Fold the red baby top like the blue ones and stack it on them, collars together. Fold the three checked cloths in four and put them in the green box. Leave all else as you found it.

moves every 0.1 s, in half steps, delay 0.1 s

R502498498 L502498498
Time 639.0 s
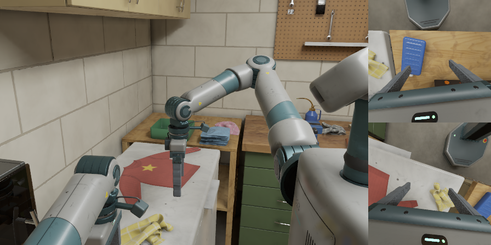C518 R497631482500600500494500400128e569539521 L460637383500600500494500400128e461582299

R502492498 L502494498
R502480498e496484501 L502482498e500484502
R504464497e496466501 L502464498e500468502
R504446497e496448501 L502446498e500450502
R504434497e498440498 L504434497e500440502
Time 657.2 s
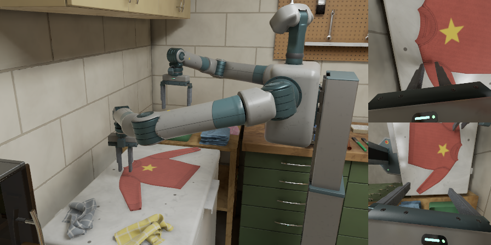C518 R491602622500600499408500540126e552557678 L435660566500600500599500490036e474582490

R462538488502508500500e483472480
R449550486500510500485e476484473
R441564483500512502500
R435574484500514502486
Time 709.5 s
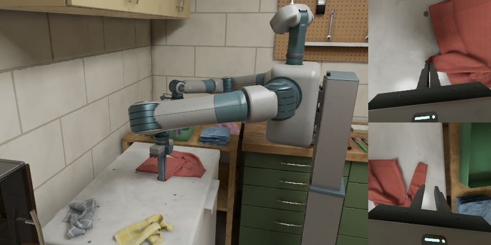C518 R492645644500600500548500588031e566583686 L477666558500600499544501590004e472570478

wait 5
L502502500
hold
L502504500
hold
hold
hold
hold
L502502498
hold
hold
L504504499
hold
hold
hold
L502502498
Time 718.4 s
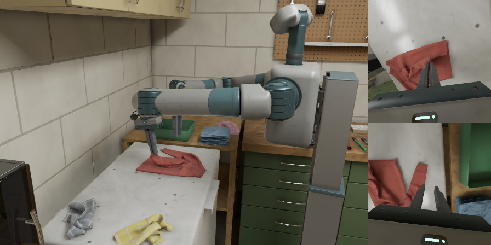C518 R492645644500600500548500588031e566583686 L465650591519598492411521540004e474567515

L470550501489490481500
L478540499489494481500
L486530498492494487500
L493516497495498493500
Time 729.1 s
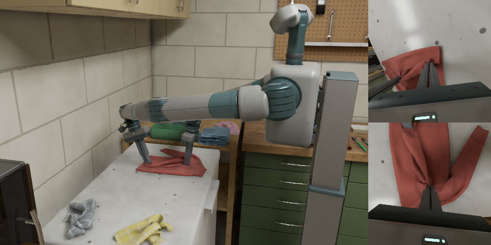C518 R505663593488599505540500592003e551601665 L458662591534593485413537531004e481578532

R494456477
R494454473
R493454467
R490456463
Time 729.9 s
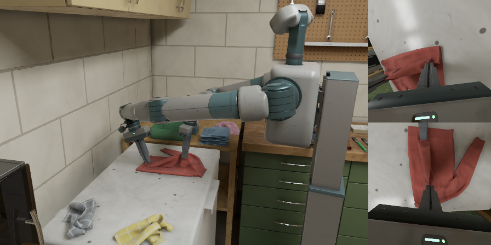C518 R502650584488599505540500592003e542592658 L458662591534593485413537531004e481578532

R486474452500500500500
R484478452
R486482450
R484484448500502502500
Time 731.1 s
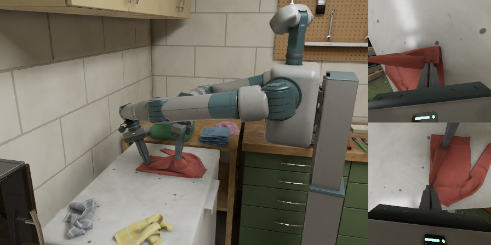C518 R494643563487599506541500591003e530586639 L458662591534593485413537531004e481578532

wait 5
R499496494 L503494495
R498494486500498500500 L503490491
R494494477502496500500 L501486484500500502500
R493492469502494500500 L501482480
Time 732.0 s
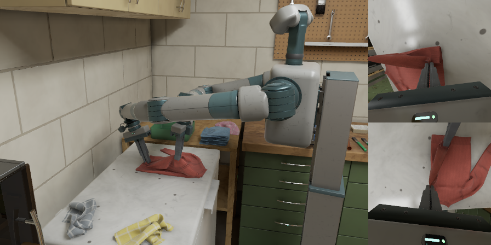C518 R494643562487599506540500592003e530586638 L458661590534593485413537531004e480577531

R490492461502492500500 L500480474501500504500
R487490457500492500500 L500476472
R487490457500490500500 L500476474503500504500
R488492463500492500500 L500478476
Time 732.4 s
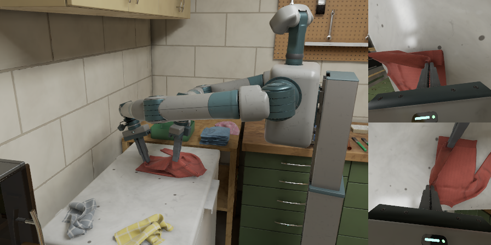C518 R492642556487599506536499593003e527585632 L457658586532593485412536531004e478575525

R491492469 L501482480
R494494477500496502500 L502486486
L503490491
hold
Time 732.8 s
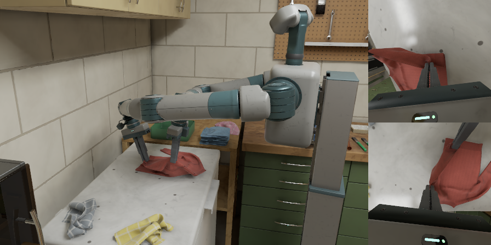C518 R490641551487599506533498594003e525583627 L457655583532594486412534532004e476572519

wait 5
R504498501 L504498501
hold
L504498501500500502500
hold
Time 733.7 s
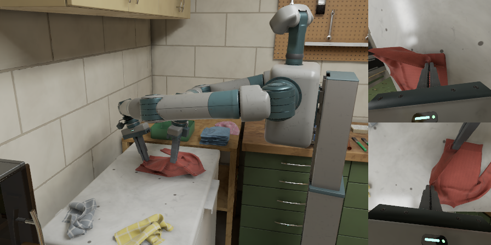C518 R490641550487599506533499595003e525583626 L457655583532594486412535532004e476572519

hold
hold
R504504501498502500500 L498496498
R507510503496504501500 L493496495
R509520507494508501500 L487498494
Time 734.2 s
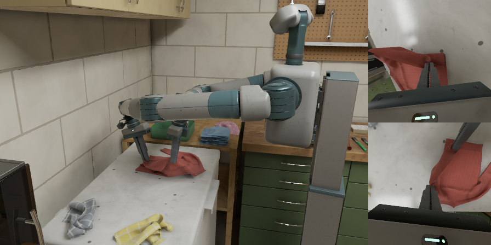C518 R490641550487599506533499594003e525583626 L457655583531594486411534532004e475572519

R512524510492510501500 L483498493
R513526516488514502500 L487498496
R513524520486514502500 L492498499
R516520526485514504500 L499500506
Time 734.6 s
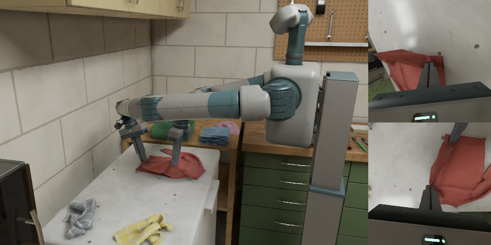C518 R491645552486599502538503593003e527587630 L454655582531594486412534532004e476572519

R519516531485512504500 L502502512500502500500
R518512538485512506500 L504504515
R519512542485512504500 L507504519500504500500
R517510544487512506500 L505506519
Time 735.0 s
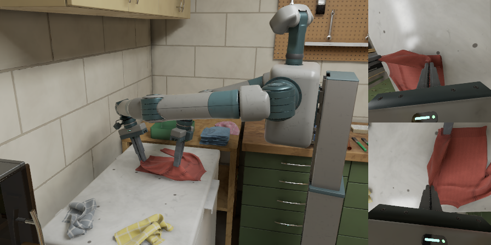C518 R494648557484599495545512589003e532593639 L453655583532594486412534532004e476573522

R517512542485512504500 L507506521500504500500
R516514540485512504500 L505508519
R516516538483510505500 L507506517502504500500
R516518536482510503500 L507508517
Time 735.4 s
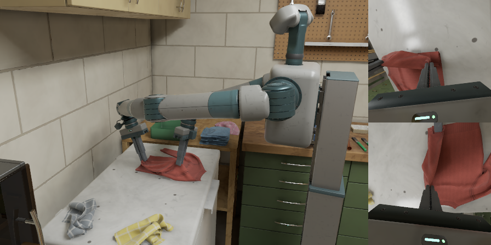C518 R496651564480597487550521584003e540598650 L454657587532594486413535534004e478574526

R515520534482510503500 L506506515502502498500
R515522532482510503500 L506508515500502498500
R515524532482510503500 L506508515499502496500
R513522530485508504500 L508510515
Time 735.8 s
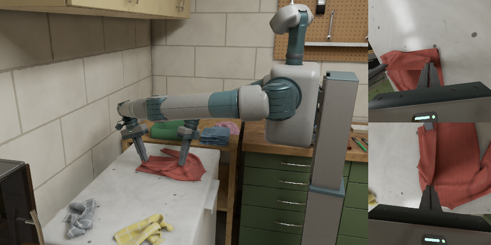C518 R499654570477595479555531578003e549604660 L454658590532594486413535535004e480575530

R513522528486508504500 L508510513500502498500
R509518521488506504500 L507508509
R508514515490506502500 L505504505500502500500
hold
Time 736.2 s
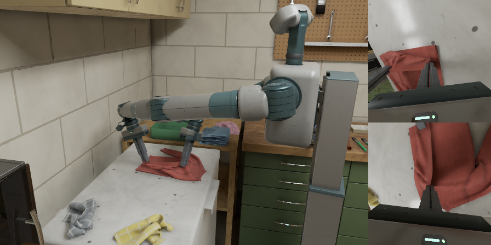C518 R501658575474592472557538572003e558609667 L455660592534593485415537536004e482577535

R503502504
hold
hold
R502498498 L504498497
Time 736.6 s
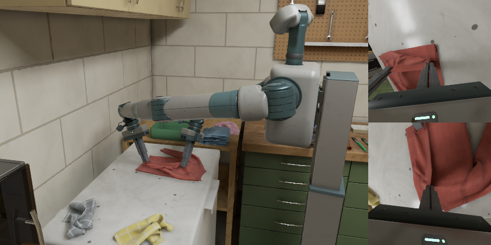C518 R501659576473591470558540570003e561610669 L455661593534593485415537537004e483578536

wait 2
L504498497500500498500
R501498496 L501498496
Re496494501
hold
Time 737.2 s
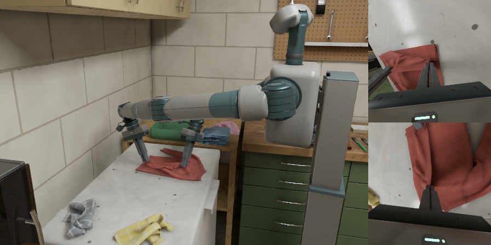C518 R501659576473591470558540570003e561610669 L455661593534593485415538537004e483578537

hold
hold
hold
R502504502498500502500 L504500497503502506500
R503510504497500505504 L504502497506502511504
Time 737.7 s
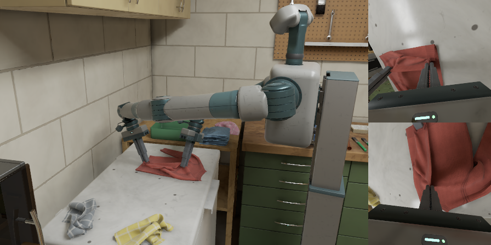C518 R501659576473591470558540570003e560609669 L455661593535593485415538537004e483578537

R503510504495500505500 L501502496506502515500
R502506502497500505510 L501500496506500515511
R502500502 L502498498507500517500
R502498500498500502508 L502496498509500517511
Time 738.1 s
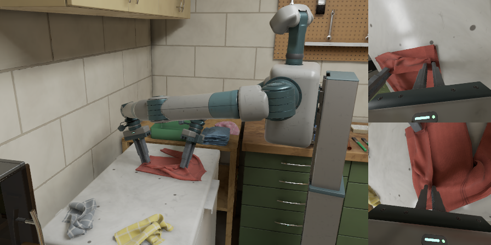C518 R501661576471590468558543569014e563611670 L455661593527595487413530539016e480576530

R502494502 L500494500509500517500
R502492502500500500503 L500492498509500517500
R505484503503500495500 L498488500509502517500
R507478507509500493503 L498480500509506517500e489474471
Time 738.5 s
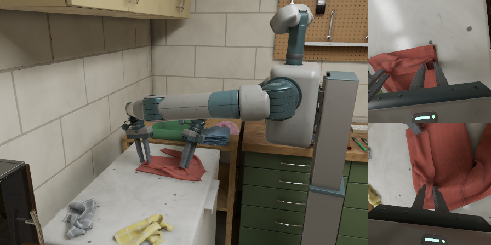C518 R501660577470590467557544569025e564611671 L455661593518598492410520540027e477573523

R512464512511500490500 L494470503509508517500
R515454516513500490500 L490458504509510517503
R520442521513500490500 L488448504509510517500
R520440523513500490500 L488444504509510517500
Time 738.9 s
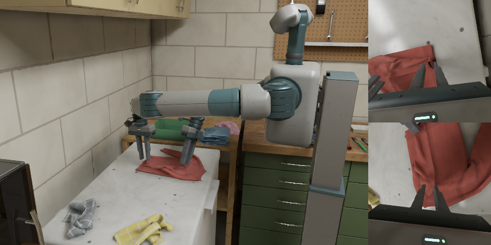C518 R502656579475593472559538571028e560606671 L454657593507600496411508544031e475568517

R517454518 L493458505
R510476511505500495503
L500492500
hold
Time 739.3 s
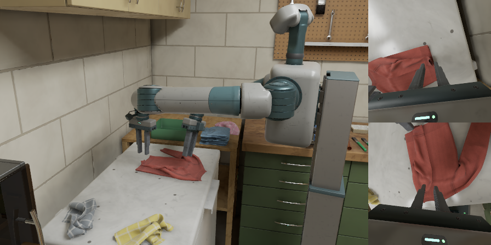C518 R505648582479595477561531573031e557600671 L452650594500600500412500548030e474563514

R502498498
hold
hold
hold
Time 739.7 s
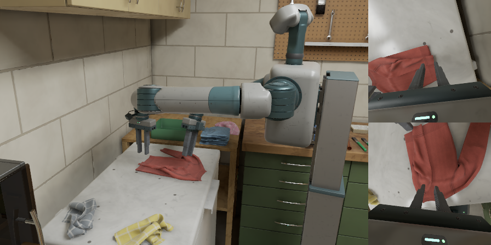C518 R505647582479595477561531573031e556600671 L452650594500600500412500548030e474563514

hold
hold
hold
L502500500
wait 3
R506496513502500498500 L503496493500506500500
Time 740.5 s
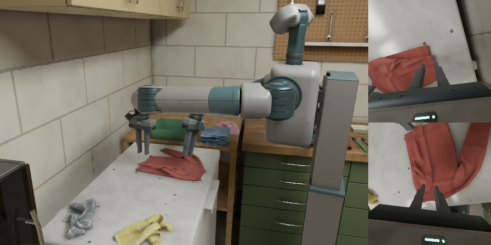C518 R505647582479595477561531573031e556600671 L452650594500600500412500548030e474563514

R513494528504498497500 L504492485500512500500
R518490552507498495500 L506490475500520502500
R523488567509498493500e525470541 L511486468500528502500
R525486581511498490500e527462542 L516486463500534500500
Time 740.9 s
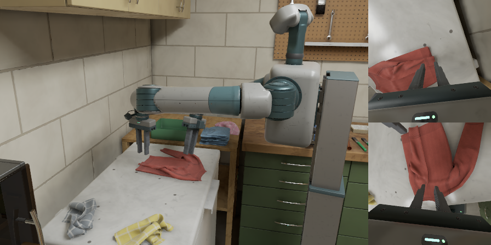C518 R507647587481596479561528574031e558598674 L452649592499600500416500555030e473562512

R524484589512498488500 L518484461500538500500
R523484592514498488500 L522484462500540498500
R520486590514498488500 L525486464500540500500
R518488586514498488500 L529488467500540500500
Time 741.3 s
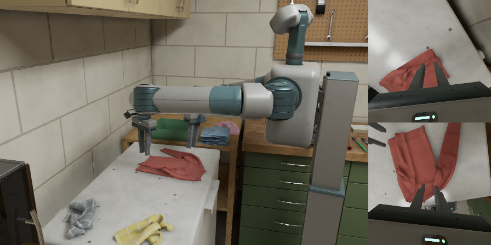C518 R511644602488598486561519577031e563592681 L455647586499600500430500572031e472560505

R515490581514498488500 L530488471500540500500
R510490575514498488500 L532490475500540498500
R509492569514498488500 L535492480500540498500
R506494566513498490500 L536494486500542498500
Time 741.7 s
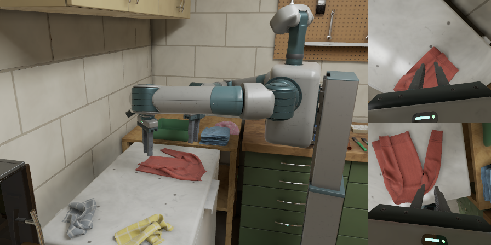C518 R513643616495600493561508579031e568587686 L460645581499600500449499586031e471559499

R505496560511498492500 L539496490500542500500
R499500557507498495500 L542496495500540500500
R491500556 L548498498500540500500e501492504
R478500556502496500500 L553498504500540500500e500496510
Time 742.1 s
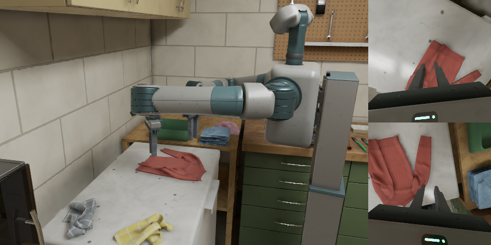C518 R513643626500600499561501580031e570584689 L466645580500600501471499596031e471559496

R470500555 L557498505500542500503e500498512
R462502553502496500500 L562498508500540500500e501504518
R455504552502496500500 L564500508500540500500e501504520
R451502548 L567498512500540498500e502500524
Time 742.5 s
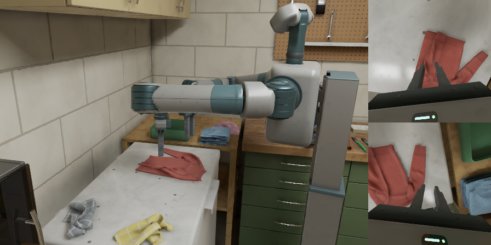C518 R508643636501600499559500581031e573582691 L476645581499600500495500600034e471558497

R448502545500496502500 L567498514500540498500
R447502539 L569496515500542500500
R448504532500496502500 L570498517500542500503
R449504524 L568498520500542500500
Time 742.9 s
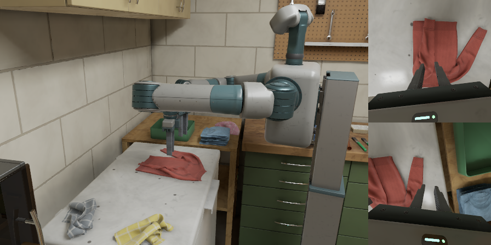C518 R499644644500600499557500582031e571582690 L487645583499600500519500598036e472557501

R452506518502496502500 L566500522500540500500
R457506509 L565500526500540500500
R462508502500496502500 L562502533500540500500
R465510497 L561504543500540498500
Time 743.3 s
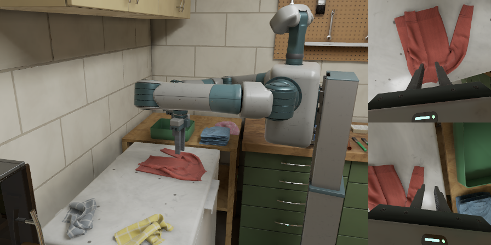C518 R490645647500600500556500583031e566582687 L498645587499600500542500591037e472557508

R466514491500496500500 L561508555500540498500
R468518487 L561512567500540500500
R467522483502496500497 L560514576500540500500e527510593
R470522478 L557514576502538500500
